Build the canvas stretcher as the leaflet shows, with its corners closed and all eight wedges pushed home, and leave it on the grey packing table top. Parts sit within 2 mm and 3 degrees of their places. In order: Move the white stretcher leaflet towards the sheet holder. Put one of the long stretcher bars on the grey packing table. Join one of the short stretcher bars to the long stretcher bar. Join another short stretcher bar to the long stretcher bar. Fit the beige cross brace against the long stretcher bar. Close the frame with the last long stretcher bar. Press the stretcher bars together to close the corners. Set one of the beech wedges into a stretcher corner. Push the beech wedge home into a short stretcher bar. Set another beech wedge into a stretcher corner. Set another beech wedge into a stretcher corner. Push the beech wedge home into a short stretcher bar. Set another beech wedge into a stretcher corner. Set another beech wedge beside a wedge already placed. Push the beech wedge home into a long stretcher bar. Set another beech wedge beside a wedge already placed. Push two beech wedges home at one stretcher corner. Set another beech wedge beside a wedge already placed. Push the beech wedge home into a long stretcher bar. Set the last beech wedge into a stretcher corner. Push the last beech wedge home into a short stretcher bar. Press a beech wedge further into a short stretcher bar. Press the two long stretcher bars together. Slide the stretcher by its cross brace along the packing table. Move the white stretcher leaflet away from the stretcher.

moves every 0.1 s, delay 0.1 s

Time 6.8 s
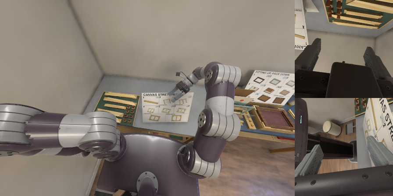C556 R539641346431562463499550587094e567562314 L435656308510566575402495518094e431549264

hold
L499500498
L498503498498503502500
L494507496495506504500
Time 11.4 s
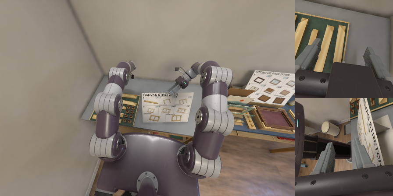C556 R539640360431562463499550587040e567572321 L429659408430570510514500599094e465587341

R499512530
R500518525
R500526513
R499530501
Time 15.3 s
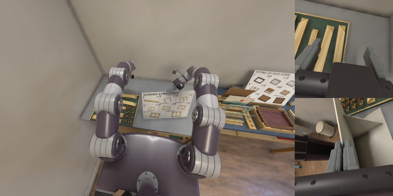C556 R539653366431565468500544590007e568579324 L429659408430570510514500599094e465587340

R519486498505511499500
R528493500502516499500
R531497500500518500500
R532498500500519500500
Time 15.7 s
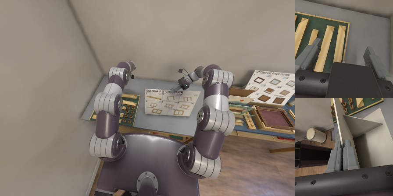C556 R548648366426566487518537591007e575571317 L429659408430570510514500599094e465587341

R531499500500519500500
R531498500500519500500
R531498500499519500500
R531498500499519499500
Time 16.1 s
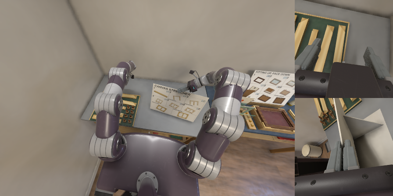C556 R562648367425566509543538582007e583568311 L429659408430570510514500599094e465587341

R531498500500519499500
R532498500500519500500
R532498500500519500500
R532499500500519499500
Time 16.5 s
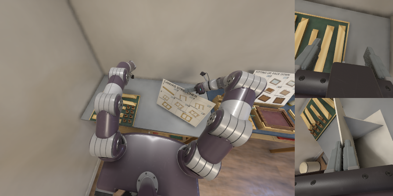C556 R576648368431566530565538566007e588565305 L429659408430570510514500599094e465587341

R532498500500519499500
R532498500499519500500
R533498499499519500500
R533498499500519500500
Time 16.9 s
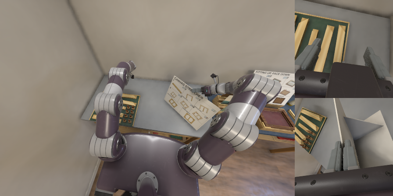C556 R590648369442566548581538544007e592563299 L429659408430570510514500599094e465587341

R533498499500519499500
R533498499500519499500
R533498499500519499500
R533498499500519500500
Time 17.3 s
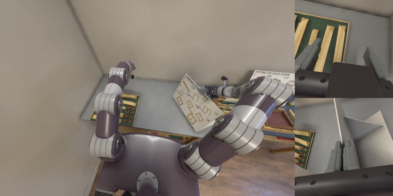C556 R605648369458566562590538520007e595562295 L429659408430570510514500599094e464587341

R533498498500519500500
R531498498500518499500
R528499498499515500500
R523501498500511500500
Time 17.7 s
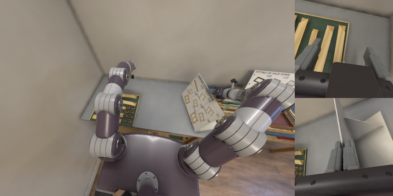C556 R620648369477566571592538494007e596562292 L429659409430570510514500599094e464587341

R519505497500506500500
R517508497500503501500
R516509497500501502500
R516509496501501502500
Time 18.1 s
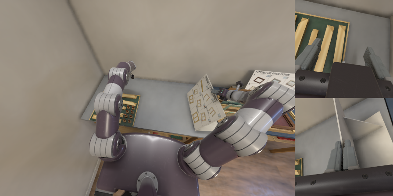C556 R629651368482566573591540487007e601566293 L429659409430570510514500599094e465587341

R516508496501500502500
R516507496500500503500
R516508496500501504500
R515508496501501504500
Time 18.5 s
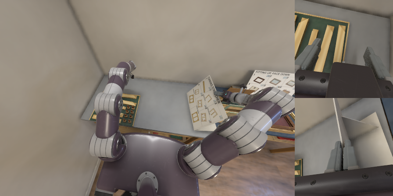C556 R636655367478565573589544487007e607573292 L429659409430570510514500599094e464587341

R514507496501501503500
R512505497500500503500
R509504497500500503500
R505502498500501502500
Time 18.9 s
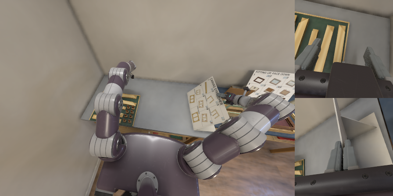C556 R642659366474563574586549488007e612580292 L429659409430570510514500599094e464587341

R502501499
hold
hold
hold
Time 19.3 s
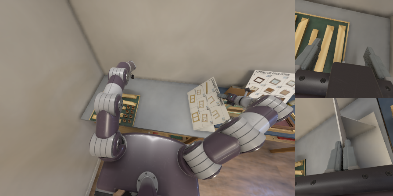C556 R644660366474562574585550487007e613581292 L429659409430570510514500599094e464587341

hold
hold
R498498500
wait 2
R498498499
hold
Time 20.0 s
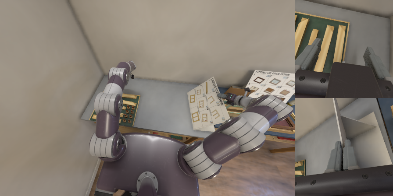C556 R643660366474562574586550487007e613581292 L429659409430570510514500599094e464587341

hold
R499500499
R500502499500500500533
hold
R499500499
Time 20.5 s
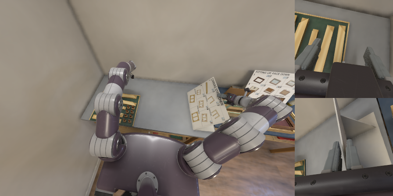C556 R644661367474562574585550487040e613582292 L429659409430570510514500599094e464587341

hold
R499497498
R504490498
R509482498
